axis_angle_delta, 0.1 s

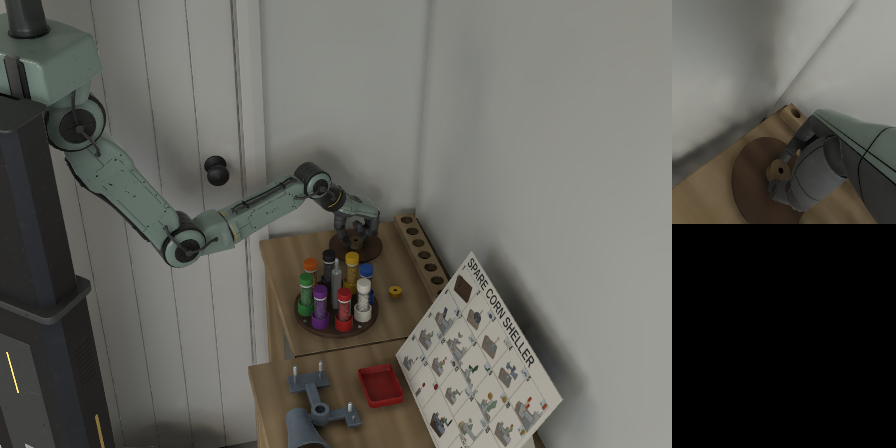R 651 -329 26, 3 -2 -100, 81 -59 4, 15, tips 20 32 148, 21 79 150, 8 52 86, -14 49 76. Base. Camera -1024 -1097 1415, 72 36 -59, 45 -89 1

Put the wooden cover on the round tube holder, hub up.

position: -0.2 -0.1 1.6; gripper: 0.1; thumb: 0.2 1.8 -0.5; index: 0.3 -1.7 -0.5; middle: 0.0 0.0 -0.4; ring: 0.0 0.0 -0.2
base: 0.0 0.0 0.0
